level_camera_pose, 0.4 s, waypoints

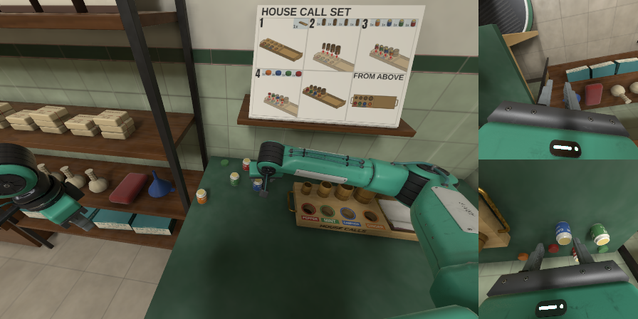R 90 515 494, 0 90 44, -100 0 0, 60. L -389 416 248, -1 99 13, -88 -7 47, 24. Base. Head -8 40. Camera 1415, 0 64 76, 100 0 0
R523629374500590544400500500060 L403604312499599513412493547024 B500500500 E500500

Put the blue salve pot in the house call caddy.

R520630375498590543400499497060
